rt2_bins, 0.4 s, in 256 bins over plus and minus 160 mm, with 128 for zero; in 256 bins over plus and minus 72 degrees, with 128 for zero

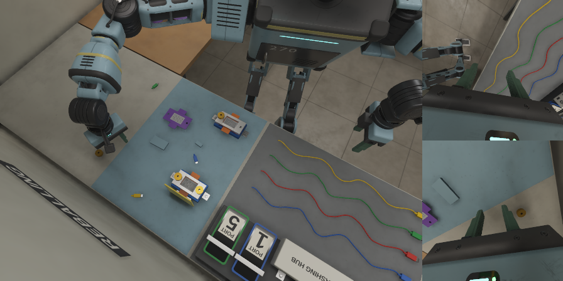R 525 -556 74, 1 1 -100, 78 -62 0, 40. L 396 208 151, 0 0 -100, 99 -11 0, 64. Base. Camera 778 -177 811, -40 -8 -91, -19 98 -1

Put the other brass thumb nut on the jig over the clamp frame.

0 149 77 121 127 128 150 163 128 128 128 128 128 128 106 128 128 128
